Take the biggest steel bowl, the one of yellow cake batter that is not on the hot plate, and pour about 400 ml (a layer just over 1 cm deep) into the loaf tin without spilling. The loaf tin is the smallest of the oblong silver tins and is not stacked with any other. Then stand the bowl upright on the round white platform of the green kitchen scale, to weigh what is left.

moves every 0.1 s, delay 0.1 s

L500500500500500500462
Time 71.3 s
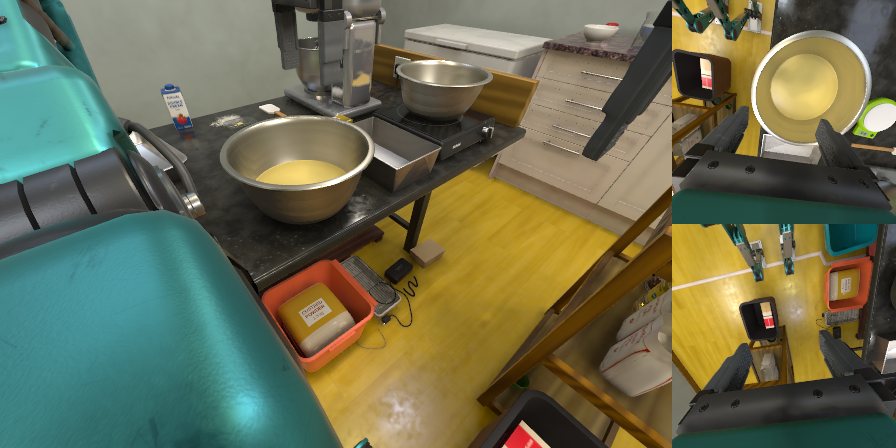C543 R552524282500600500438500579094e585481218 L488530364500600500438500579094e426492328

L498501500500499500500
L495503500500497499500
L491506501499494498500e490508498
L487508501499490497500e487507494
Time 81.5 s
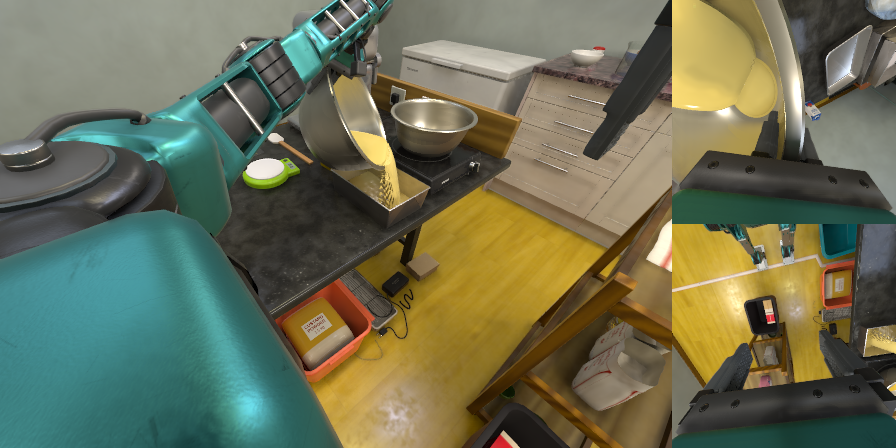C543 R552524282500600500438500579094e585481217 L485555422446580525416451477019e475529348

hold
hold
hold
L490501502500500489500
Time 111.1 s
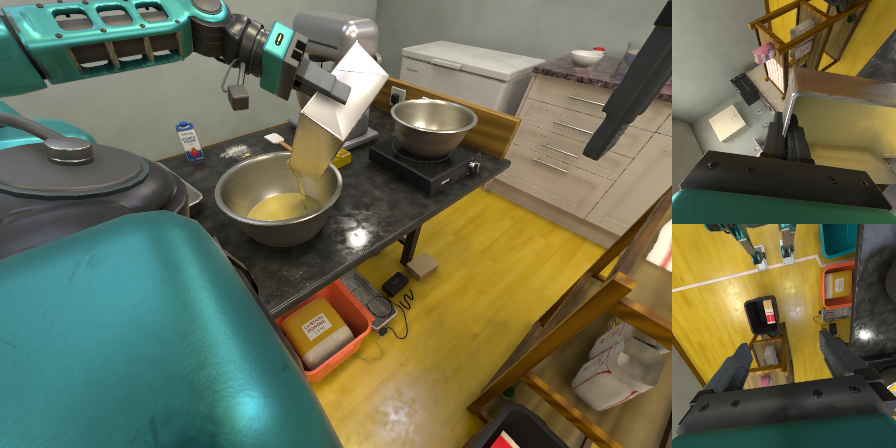C543 R552524282500600500438500579094e585481218 L502539364590544495470569565007e402517314

hold
hold
hold
hold
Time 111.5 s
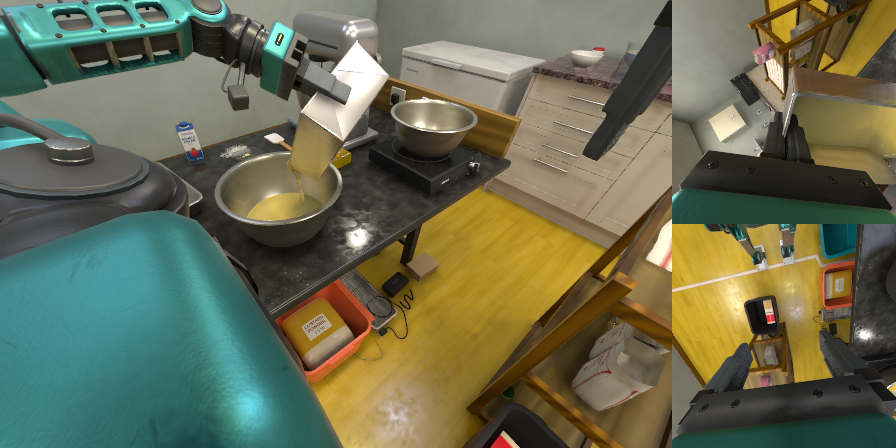C543 R552524282500600500438500579094e585481218 L502539364590544495470569565007e402517314

hold
hold
hold
hold
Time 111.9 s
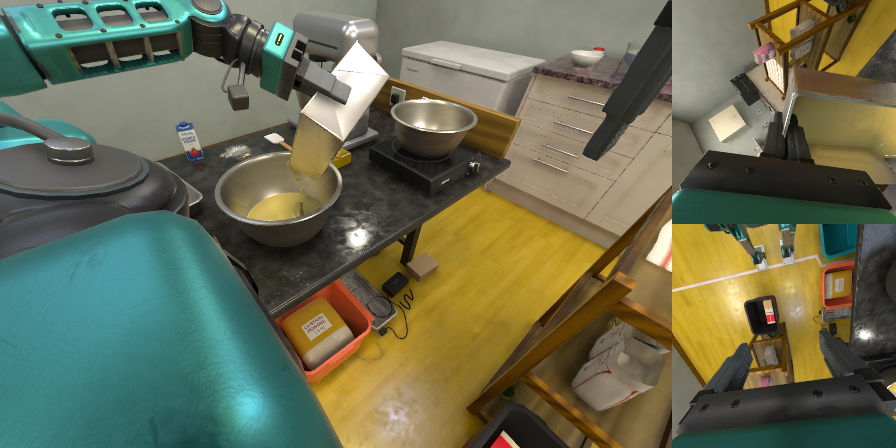C543 R552524282500600500438500579094e585481218 L502539364590544495470569565007e402517314

hold
hold
L506504497504500504500
L512510495505500508500
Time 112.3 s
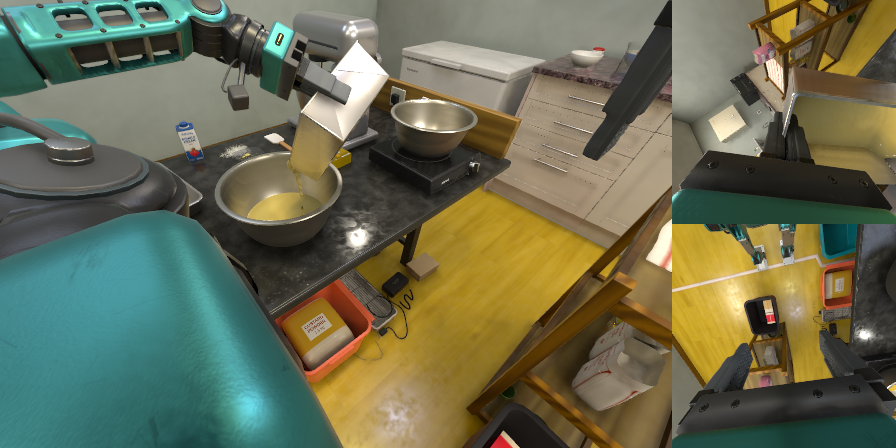C543 R552524282500600500438500579094e585481218 L503539364589544495469569565007e402517314

L518514493506500510500
L520516492507501512500
L519517492508501513500
L517517493508500512500
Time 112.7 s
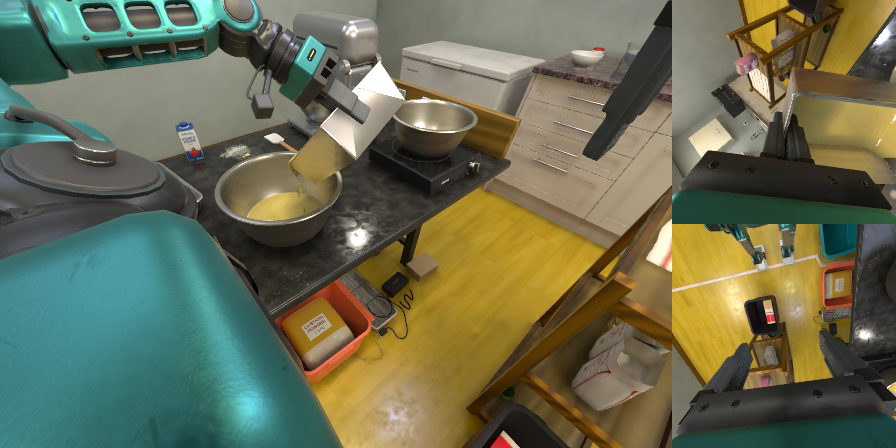C543 R552524282500600500438500579094e585481218 L511547361580560498458558570007e405514319

L514514494507500510500
L511510496506500509500
L505505498
L501500499503501502500
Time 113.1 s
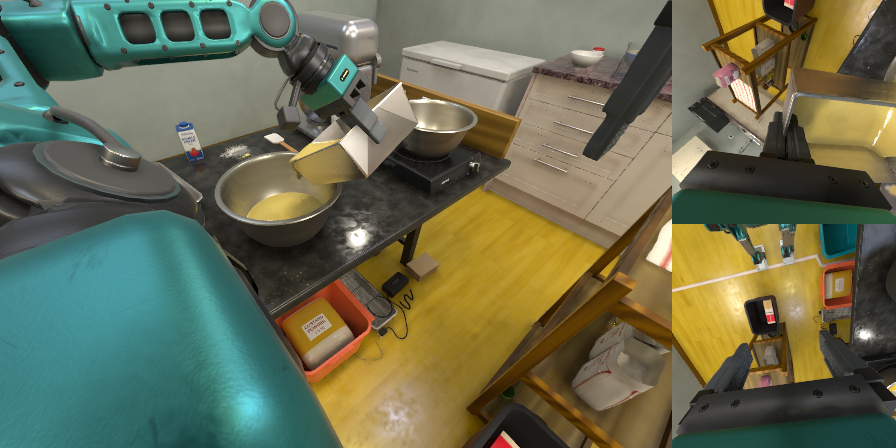C543 R552524282500600500438500579094e585481218 L517553359571571503450547573007e411515325

hold
L499498500503500502500
L499498500
hold
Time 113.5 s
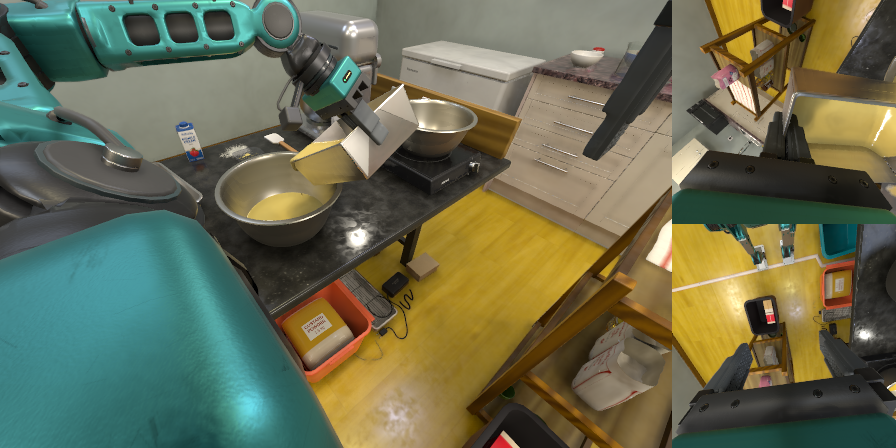C543 R552524282500600500438500579094e585481218 L517553359570571502450547573007e411515326

hold
hold
hold
hold
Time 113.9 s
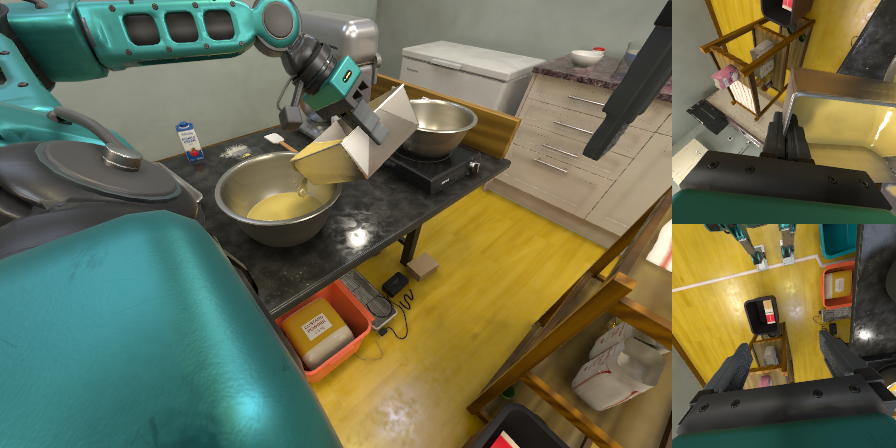C543 R552524282500600500438500579094e585481218 L517553359570571502450547573007e411515326

hold
hold
hold
hold
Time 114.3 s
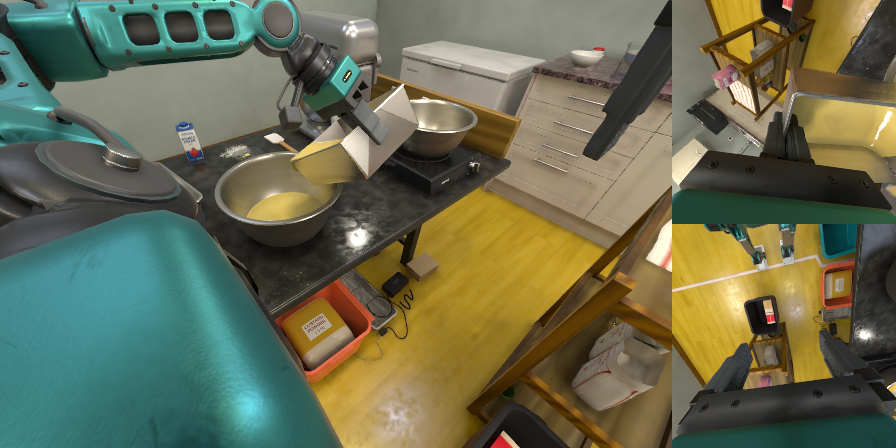C543 R552524282500600500438500579094e585481218 L517553359570571502450547573007e411515326

hold
hold
hold
hold
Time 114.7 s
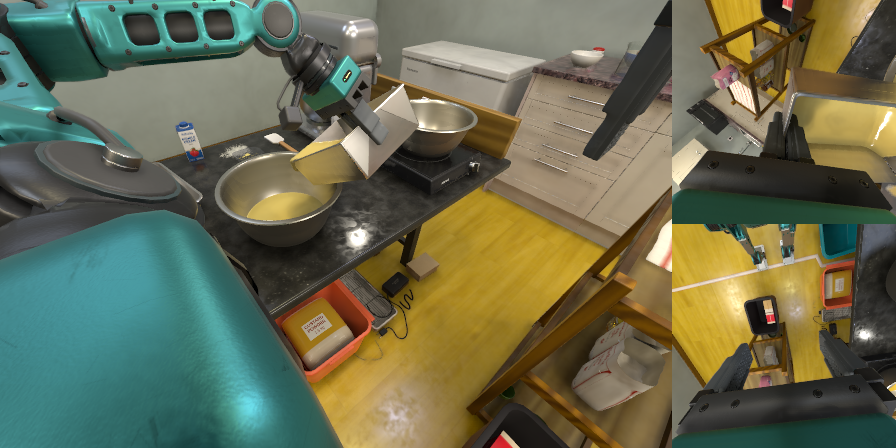C543 R552524282500600500438500579094e585481218 L517553359570571502450547573007e411515326

L499499500
L501501499504500503500
L503504498504500506500
L506508497505500508500
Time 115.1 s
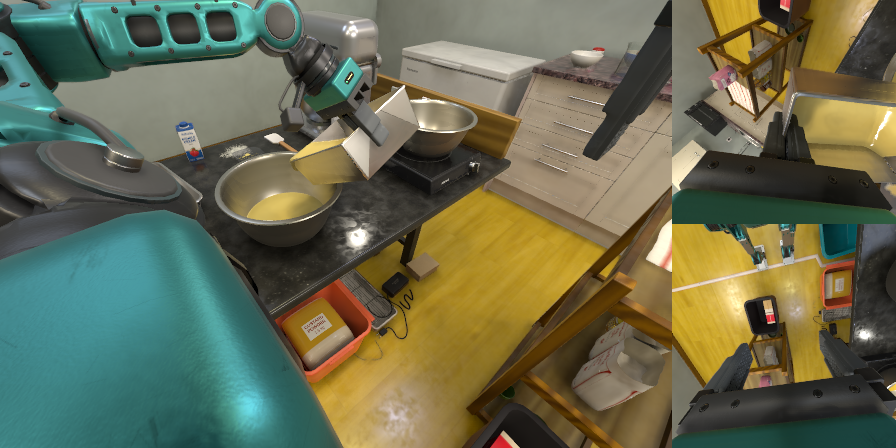C543 R552524282500600500438500579094e585481218 L517554358568573503449545573007e412515326

L508513497506501510500
L509515496507501512500
L509516496508500513500
L508517497508500514500
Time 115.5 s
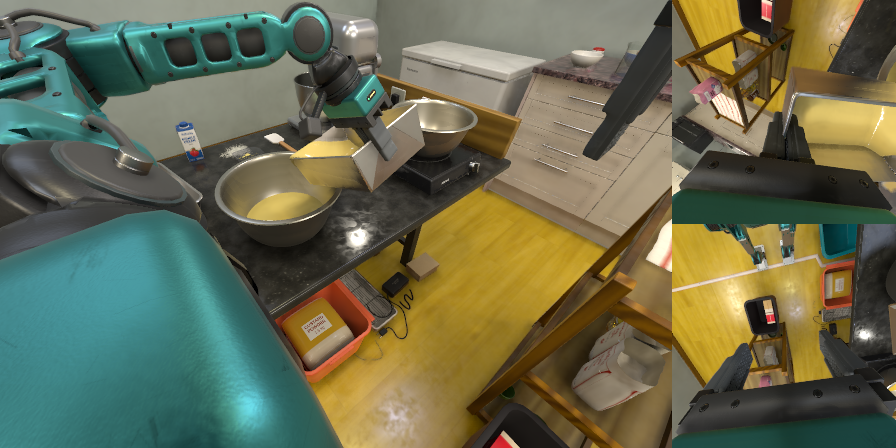C543 R552524282500600500438500579094e585481218 L521561357556582507443532576008e418522333

L507516498508500515500
L505516498508500515500e530525516
L503516498508500514500
L502516499508500514500
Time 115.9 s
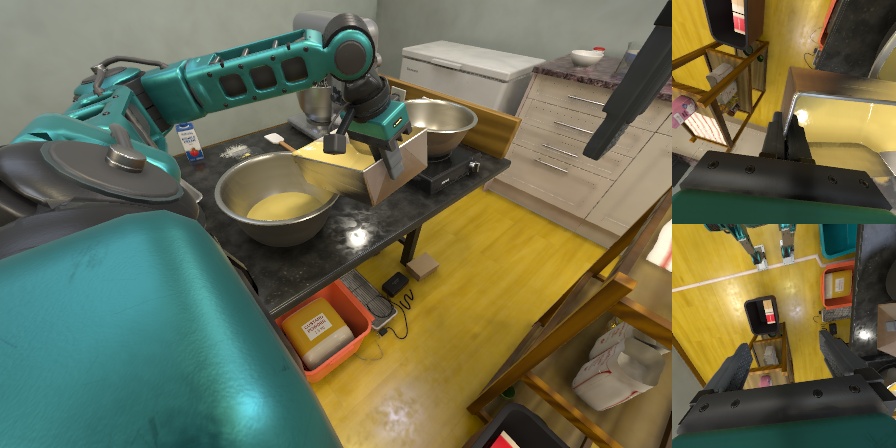C543 R552524282500600500438500579094e585481217 L524569356538591514438514577008e430534340

L503516501508501515500
L507513512508501514500
L513510524507500512500
L519505535505500509500
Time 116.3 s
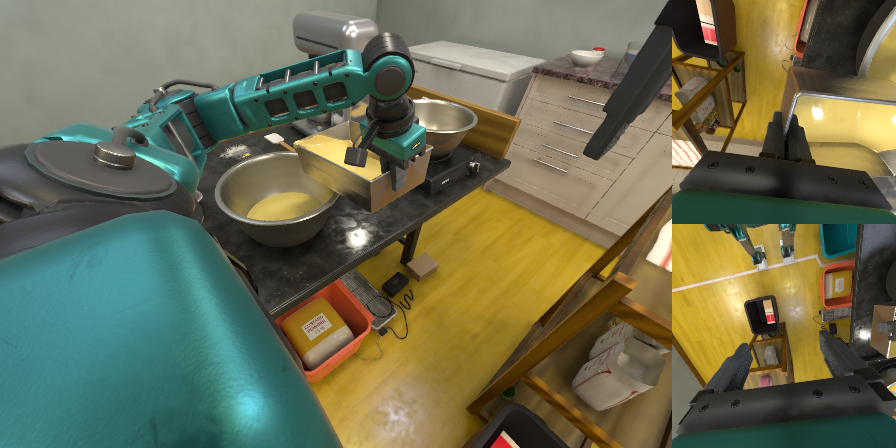C543 R552523282500600500438500579094e585481218 L527576359520595522437495578008e443542345

L523499542505500506500
L524497545505500505500
L524498545505500504500
L523506543504500504500
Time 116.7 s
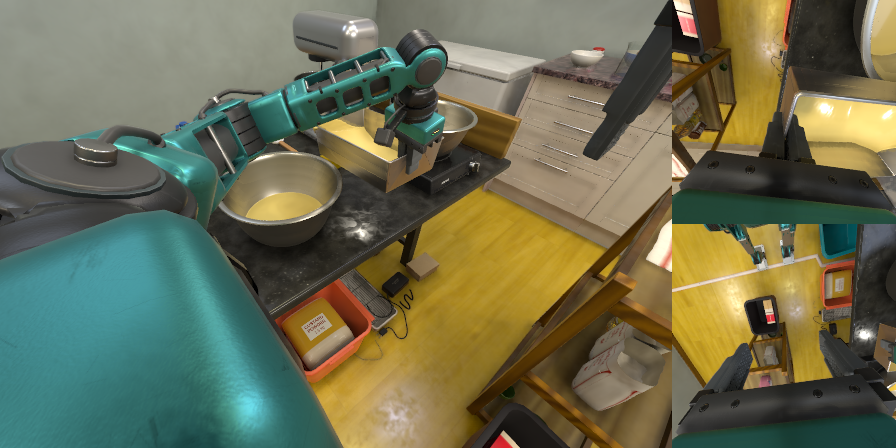C543 R552523282500600500438500579094e585481218 L537578377513596524438489578008e459545347

L520515541
L515528533504499503500
L509538524
L504545515
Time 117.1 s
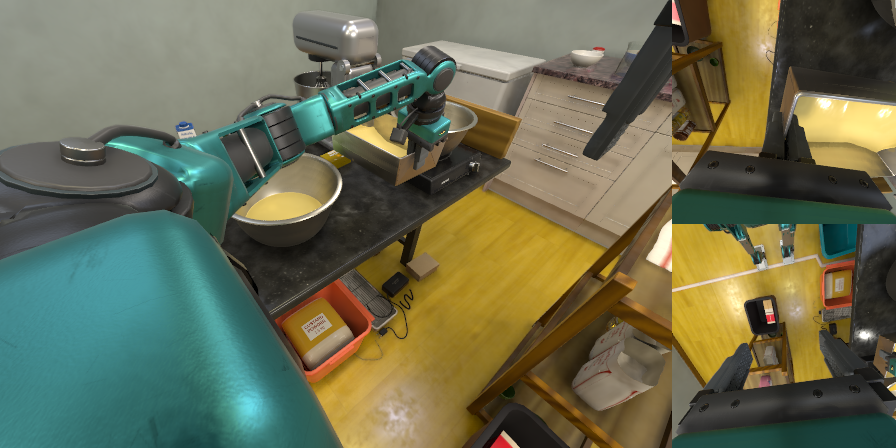C543 R552524282500600500438500579094e585481217 L545588393511596524439488578008e474547346

L500548510
L499549507
L499547505e509514494
L499542503e509512494
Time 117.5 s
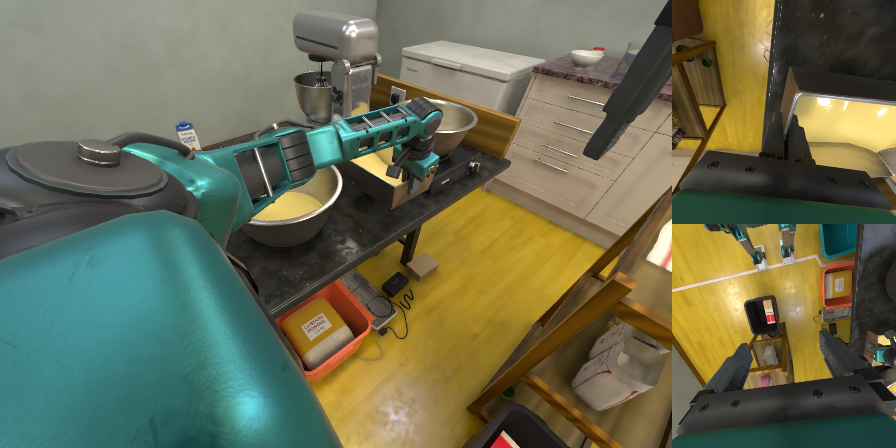C543 R552524282500600500438500579094e585481217 L546610397511596524439488578008e478554343

L498534502e509511495
L499524501e506508496
L499515501
L500509501504500502500
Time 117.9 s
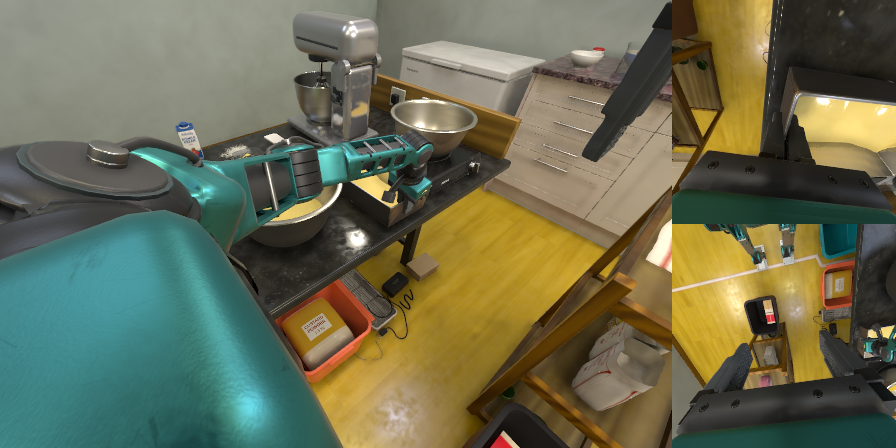C543 R552524282500600500438500579094e585481218 L546625397511596524438488578008e481559341

L499507501
L499504500
hold
hold
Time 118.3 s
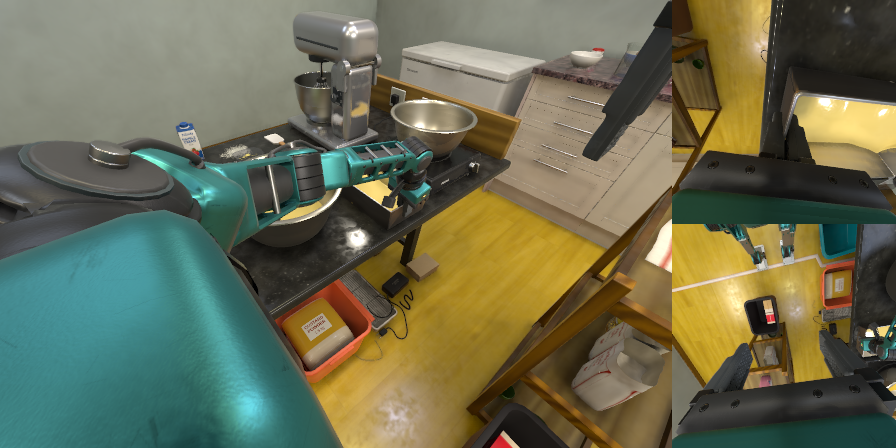C543 R552524282500600500438500579094e585481218 L546627398511596526439486578008e482560340

hold
hold
hold
L500498500502500501500
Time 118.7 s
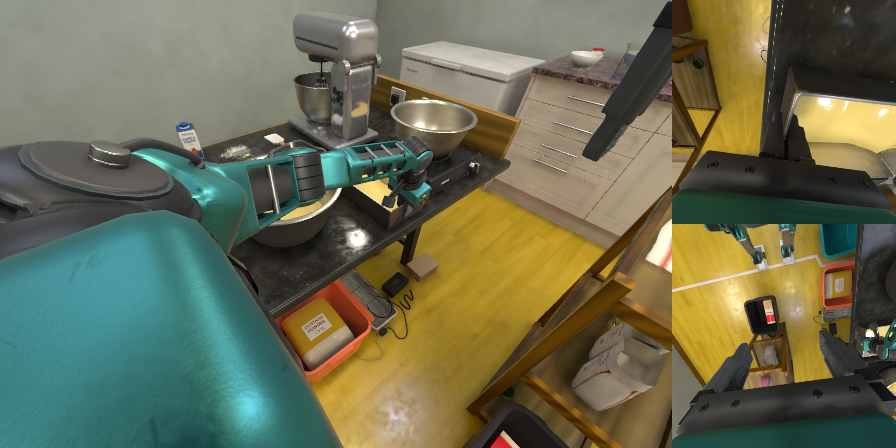C543 R552524282500600500438500579094e585481218 L546627398511596526439486578008e482560340

hold
hold
hold
L500498499
